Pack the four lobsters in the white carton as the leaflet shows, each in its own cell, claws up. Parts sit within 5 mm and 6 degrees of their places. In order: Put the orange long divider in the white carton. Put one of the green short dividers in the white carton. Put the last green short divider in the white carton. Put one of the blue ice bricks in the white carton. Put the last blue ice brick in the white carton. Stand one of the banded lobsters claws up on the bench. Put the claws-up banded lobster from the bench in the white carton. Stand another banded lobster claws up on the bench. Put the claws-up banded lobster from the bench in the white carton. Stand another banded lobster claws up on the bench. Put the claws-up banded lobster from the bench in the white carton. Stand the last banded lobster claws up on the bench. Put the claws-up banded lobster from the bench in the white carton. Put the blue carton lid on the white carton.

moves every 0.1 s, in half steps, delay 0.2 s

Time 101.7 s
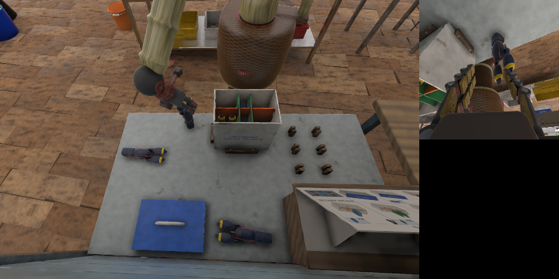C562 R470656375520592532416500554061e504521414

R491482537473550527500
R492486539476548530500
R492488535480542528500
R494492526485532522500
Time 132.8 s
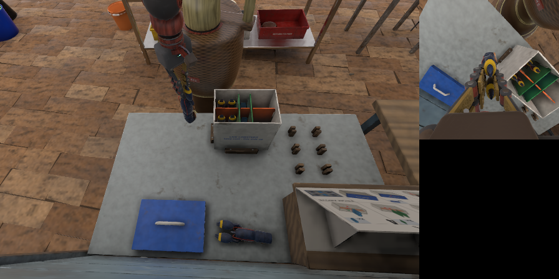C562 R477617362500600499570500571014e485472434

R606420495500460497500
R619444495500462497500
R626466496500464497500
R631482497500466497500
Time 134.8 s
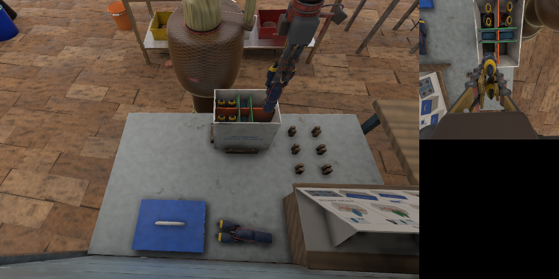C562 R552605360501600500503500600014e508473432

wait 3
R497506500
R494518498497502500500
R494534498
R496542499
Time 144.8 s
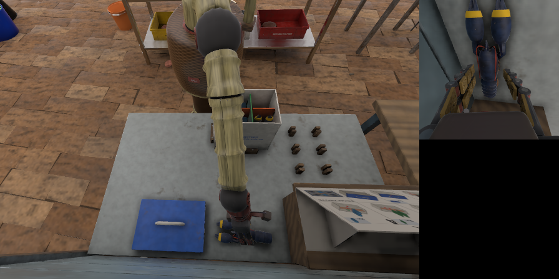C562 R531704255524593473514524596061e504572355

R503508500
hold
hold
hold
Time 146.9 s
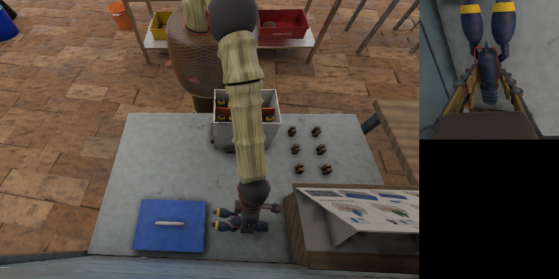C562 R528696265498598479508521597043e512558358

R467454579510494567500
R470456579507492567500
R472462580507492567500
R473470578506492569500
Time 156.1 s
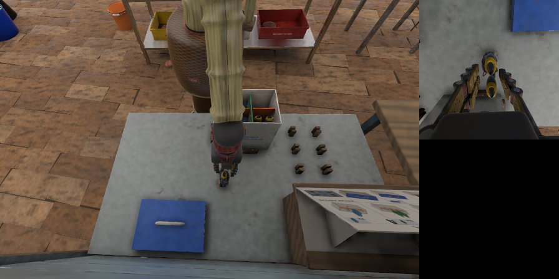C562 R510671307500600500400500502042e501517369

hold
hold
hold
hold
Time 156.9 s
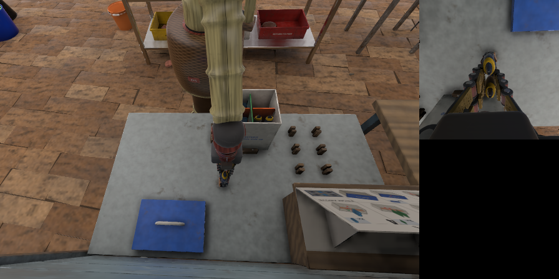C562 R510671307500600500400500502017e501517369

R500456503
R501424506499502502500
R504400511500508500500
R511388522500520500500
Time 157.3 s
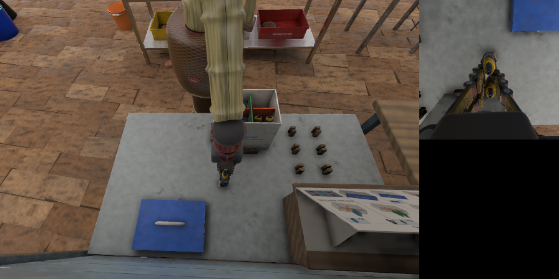C562 R510666307500600500400500502017e501512373

R518388532500532500500
R523388544502540501500
R528384548502546501500
R531384551500550500500
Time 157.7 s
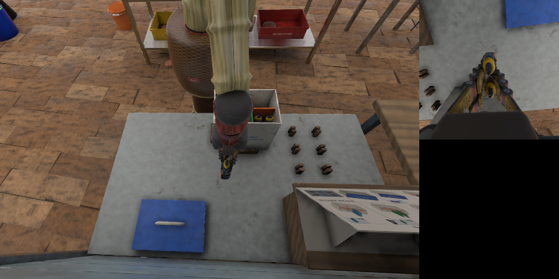C562 R512645311500600499402500518017e502497386

R532386553500550500500
R534390560501552498500
R539398567503554500500
R546410577502556501500
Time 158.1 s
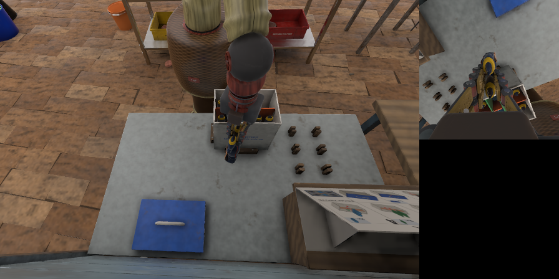C562 R518623322499600499413500550017e502483403

R551424587502556501500
R558448597500554500500
R560470604501552498500
R562488608501550498500
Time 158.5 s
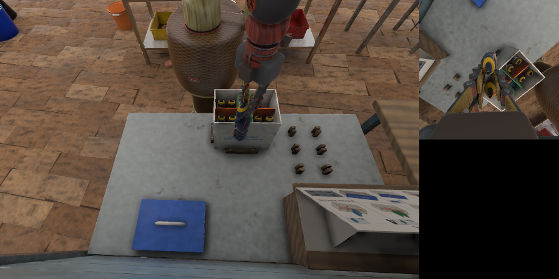C562 R528607337499600499438500579017e504474421

R562494608503550500500
R563496610503550500500
R565494608501548498500
R556494599500544500500
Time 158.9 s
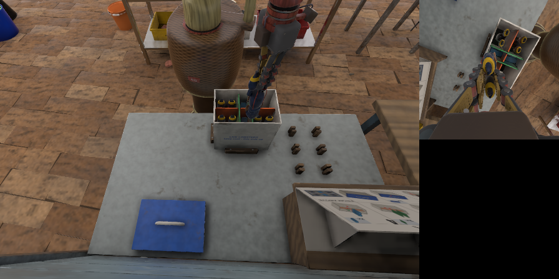C562 R540605359499600500469500595017e505469434

R548496587500538500500
R534496563503528500500
R524496540501518498500
R511496519501510498500
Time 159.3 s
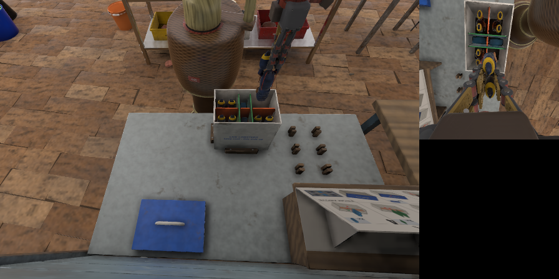C562 R551605377498600499497501600017e505467443

hold
hold
hold
hold
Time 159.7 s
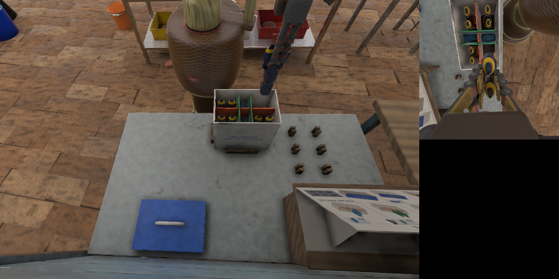C562 R553605381499600500504500600017e505467443

hold
R502508504497500500500
R505520504496502499500
R503534505496502499500
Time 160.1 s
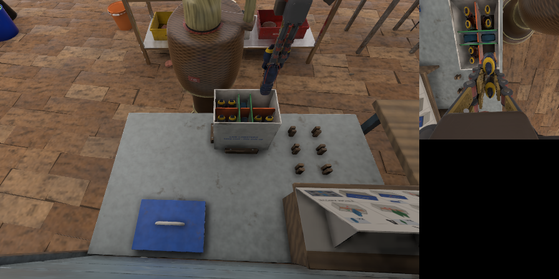C562 R553605381499600500504500600017e505467443

R500540503
R497554503
R497566503
R497584503
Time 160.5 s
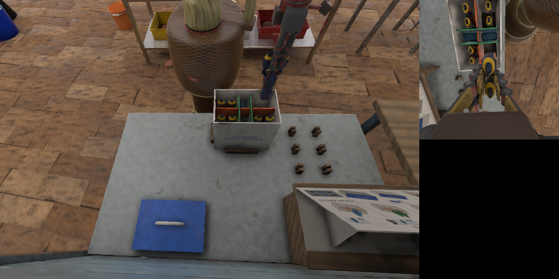C562 R554613381500600498505502600017e508469441

R499596504499500502500
R498604506
R498604506
R496604505
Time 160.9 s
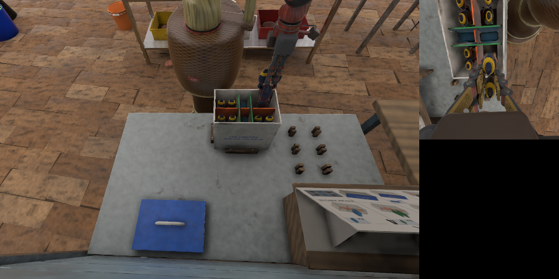C562 R554634381499600498504502600017e520477426

R497604503
R497602503
R497594503
R497572503
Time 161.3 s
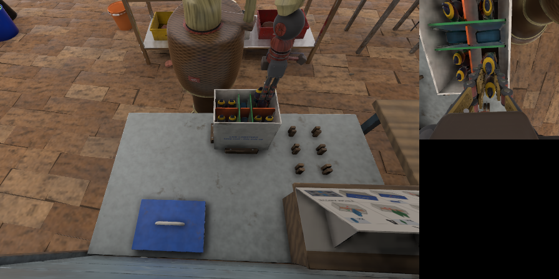C562 R554654381499600498504502600017e529486415

R499548504
R499528504
R498520506
R499510502
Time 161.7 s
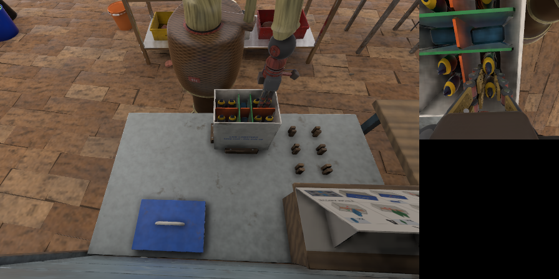C562 R554668381499600498504502600017e537498405

hold
hold
R499504502500500500510
R499504502500500500508
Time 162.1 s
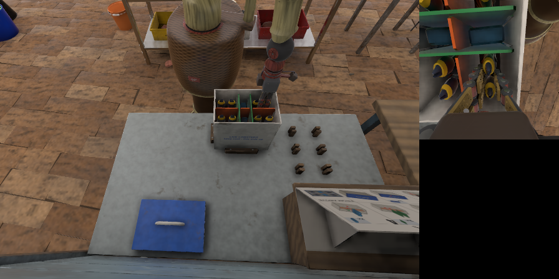C562 R554670381499600498504502600017e538500403

hold
hold
hold
hold
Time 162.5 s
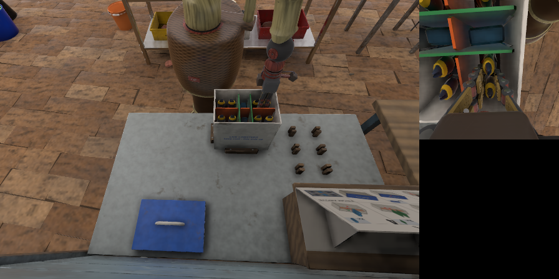C562 R554671381499600498504502600023e538501403

R496484505
R497466503
R499438502
R500416503
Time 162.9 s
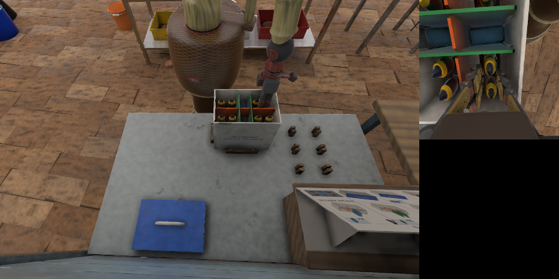C562 R554670381499600498504502600025e538500403

R500412503
R500430503
R499456502
R499480502
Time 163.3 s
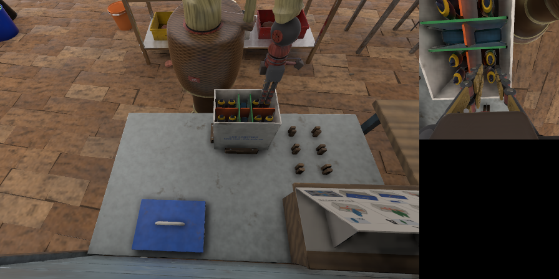C562 R554653381500600497504503600025e529487414

hold
hold
hold
R491478495500500500511
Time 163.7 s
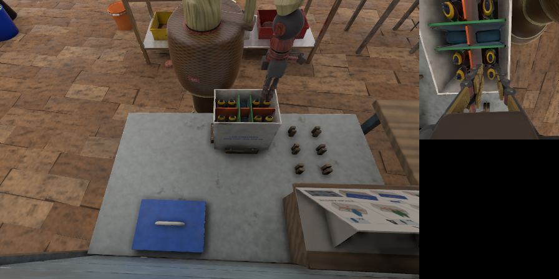C562 R554651381499600498504502600025e528486415

R481462482
R456460449
R429474423
R414486400
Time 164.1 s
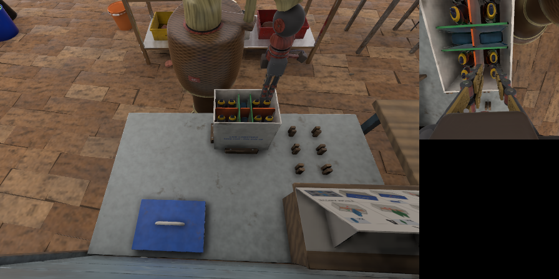C562 R550646377499600498504502600031e523483416

R410494395
R409498396
R409498396
R408500398497500500500
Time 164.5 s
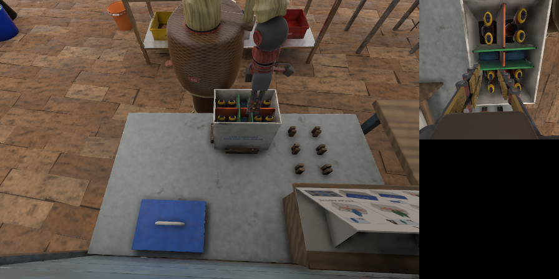C562 R535645358500600499505501600036e515484409

R408504398
R407510395
R409516393499498502500
R410524395
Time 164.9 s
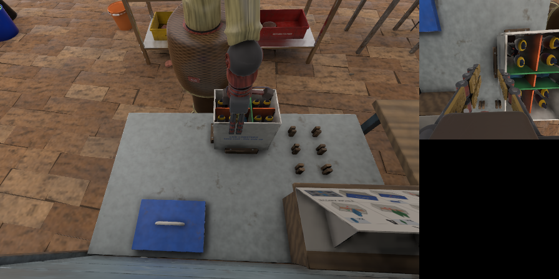C562 R515646334501600498505502600036e503491395

R410530398
R411538400
R412544402
R414550403497500500500
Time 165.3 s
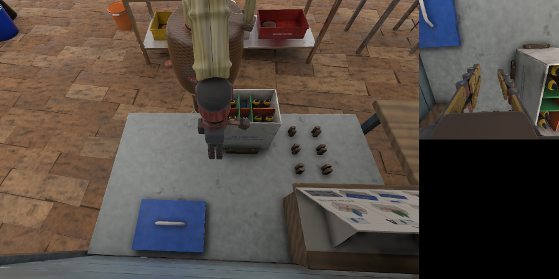C562 R499650315501600499504501600036e495499385

R415556404
R416560407
R417560405
R417558405
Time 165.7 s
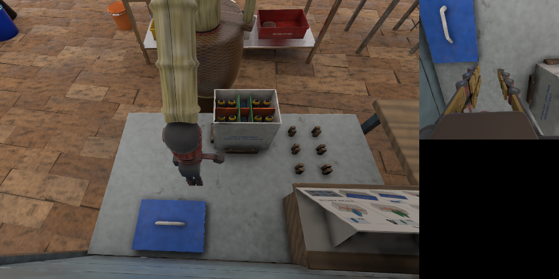C562 R480663293501600499504501600036e484520369

R419560407497498500500
R420558411
R428556417
R443542437
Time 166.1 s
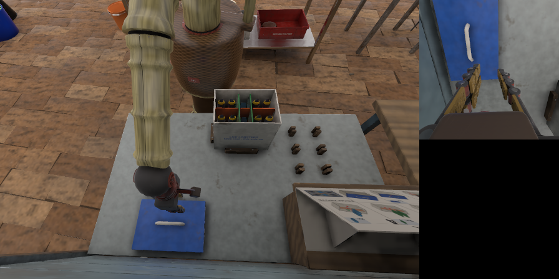C562 R464675273501600499503501600036e475543358

R463528457
R482510481
R495502496499500502500
R500496503
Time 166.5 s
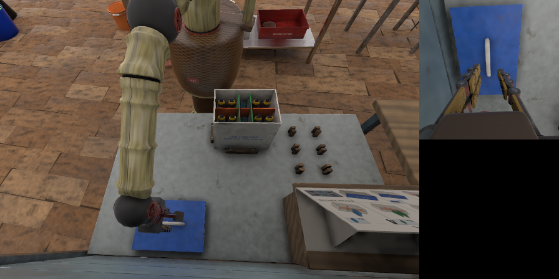C562 R455681263501600499503501600036e470560355

hold
hold
hold
R496510505
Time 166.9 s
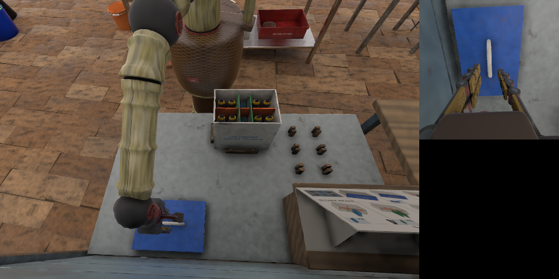C562 R455681263500600499503501600036e470560355

R493526505
R491548508
R492558507499500502500
R495558506
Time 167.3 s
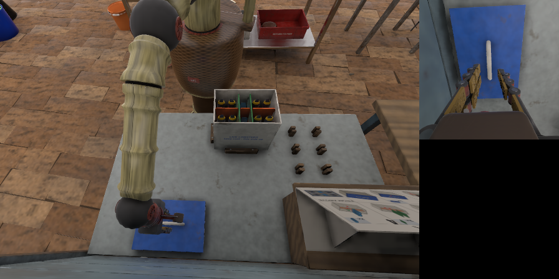C562 R454685263500600499503501600036e470563354

R499548504
R500532503
R499520504
R499508504
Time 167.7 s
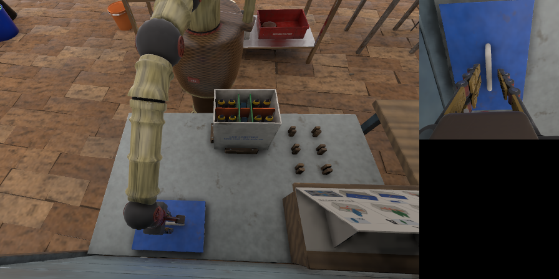C562 R454698263500600499503501600036e470574354

hold
hold
hold
hold
hold
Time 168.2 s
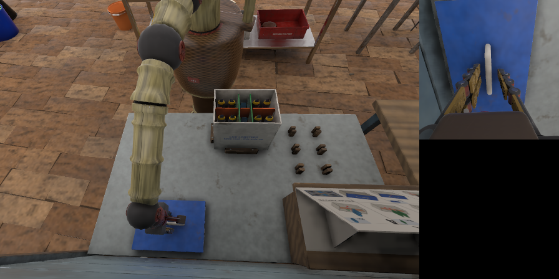C562 R454699263500600499503501600036e470576354

hold
R501494506
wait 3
R499496504500500500470
R499496504
hold
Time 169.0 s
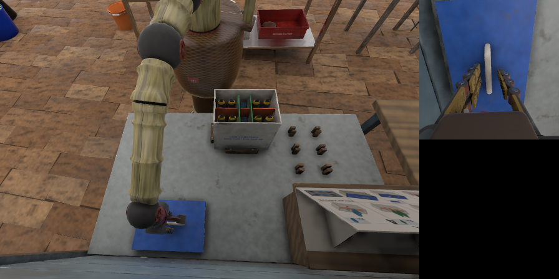C562 R454699263500600499503501600036e470575354

hold
hold
hold
hold
hold
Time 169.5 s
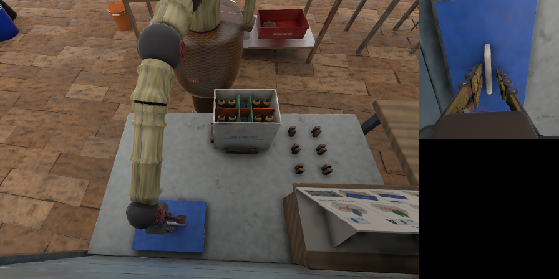C562 R454699263500600499503501600027e470575354

hold
hold
R499492504
R499476504
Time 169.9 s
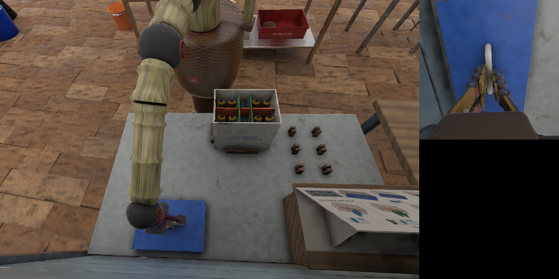C562 R454699263500600499503501600011e470575354

R501452506
R510424516
R522406533
R537398553
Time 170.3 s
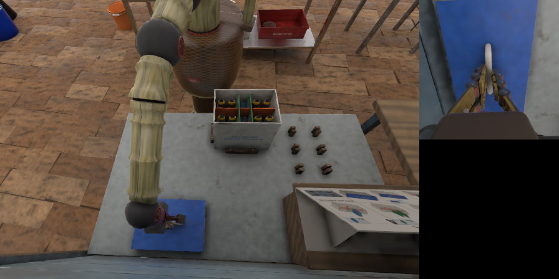C562 R454696263500600499503501600011e470571354

R549400570
R556404578
R557408579
R557410579
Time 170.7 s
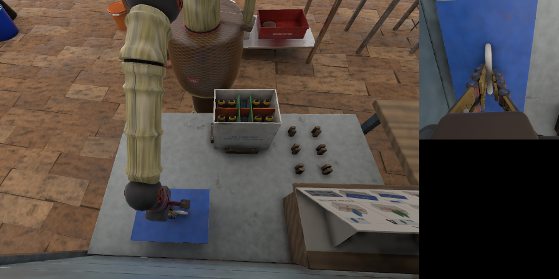C562 R461678273499600498503502600011e473545358

R557410579
R557408579
R559410580
R559414583
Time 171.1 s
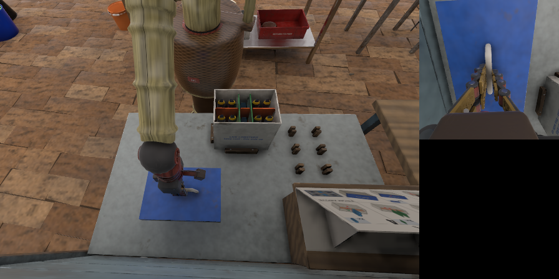C562 R474658290499600498503503600011e482515372

R562418586
R565426588
R567434592
R571448597
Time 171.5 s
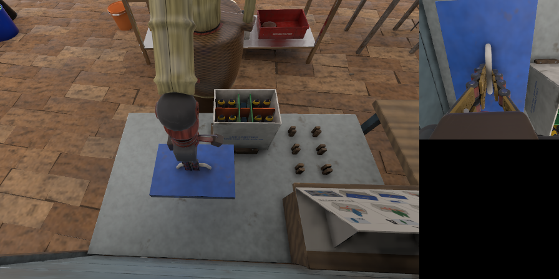C562 R486642307499600497503503600011e488498387

R574456600
R576468604
R576480604
R576492607
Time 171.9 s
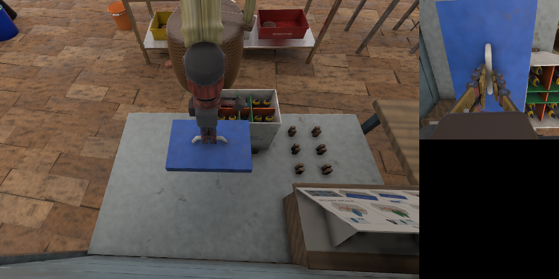C562 R498633324499600498503502600011e494488398

R577500605
R577504605
R576506604
R572506602
